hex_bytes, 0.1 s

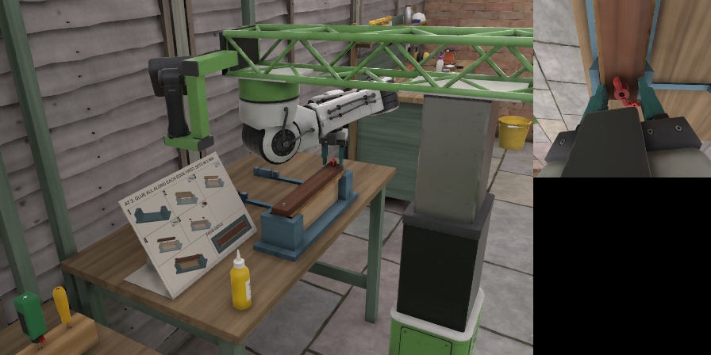R 216 641 1620, 0 100 0, -95 0 33, 50. Base. Camera 800, -2 39 92, 100 4 0

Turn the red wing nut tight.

7F87FA7FE800800800889800800800
